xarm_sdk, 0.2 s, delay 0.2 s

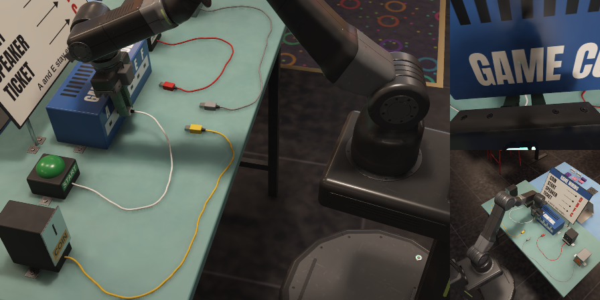R 635 130 63, -14 -2 -99, 15 -99 0, 17. Base. Camera -40 977 966, 32 -63 -71, -91 -40 -5
arm.set_servo_cartesian([635.2, 130.5, 63.3, -180.0, 7.9, 8.6])
arm.set_gripper_position(130)
base.move(0.0, 0.0, 0.0)

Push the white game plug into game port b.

arm.set_servo_cartesian([638.8, 130.8, 62.0, -180.0, 5.9, 8.5])
arm.set_gripper_position(0)
base.move(0.6, 0.1, 0.0)
